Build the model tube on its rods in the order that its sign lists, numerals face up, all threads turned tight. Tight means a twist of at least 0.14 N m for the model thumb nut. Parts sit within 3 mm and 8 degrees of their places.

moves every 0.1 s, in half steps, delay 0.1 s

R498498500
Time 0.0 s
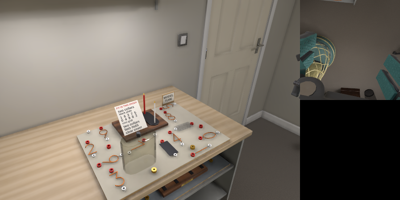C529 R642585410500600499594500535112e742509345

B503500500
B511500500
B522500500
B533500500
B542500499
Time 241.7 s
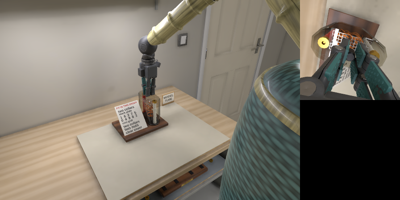C529 R494612474500600499553499415014e579482427

hold
hold
hold
R500496500
R500482498
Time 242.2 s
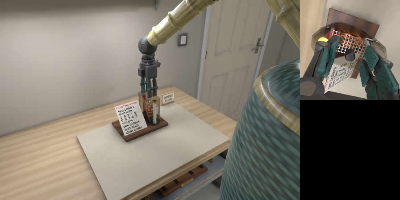C529 R494612474500600499554499416048e579482427

R502462498
R509442491
R519432481e534460474
R536434466e546452467
R547442455e550448461
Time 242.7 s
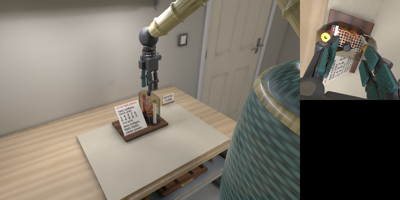C529 R497599471500600499554499416048e587473421

R541460458e540460468
R526474472e529474480
R511490487e513490491
Re502498498
R500500500
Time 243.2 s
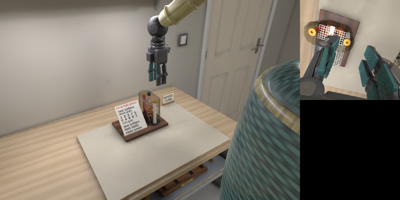C529 R505591463500600499554499416048e594466416

hold
hold
hold
hold
R500500500
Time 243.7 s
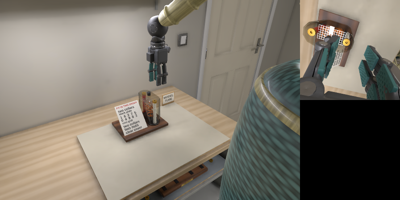C529 R505591463500600499554499416048e594467416

hold
hold
hold
hold
hold
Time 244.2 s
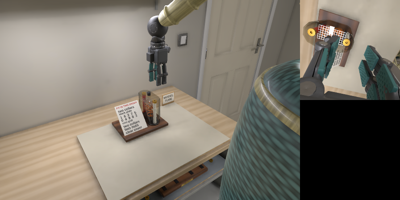C529 R505591463500600499554499416048e594467416

done
